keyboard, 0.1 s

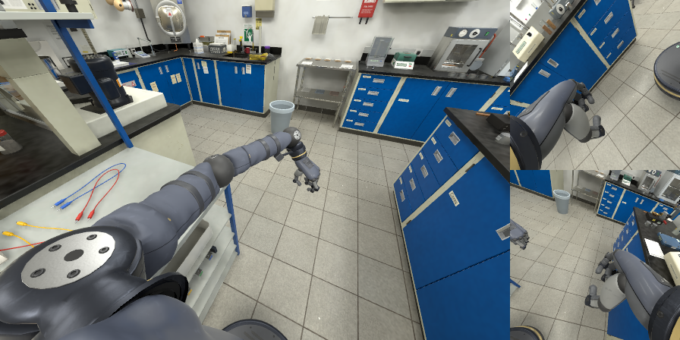R 488 270 147, -30 94 18, 51 0 86, 15, tips 17 26 106, 17 68 108, 6 44 74, -9 40 66, -22 39 60. L 201 526 470, 0 100 -1, -75 0 66, 15, tips 17 -25 106, 17 -68 108, 6 -43 74, -10 -40 66, -21 -39 60. Base. Head 31 42. Camera 570, 0 67 74, 100 0 0

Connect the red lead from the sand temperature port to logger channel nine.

L> x1 B 0 0 2.8
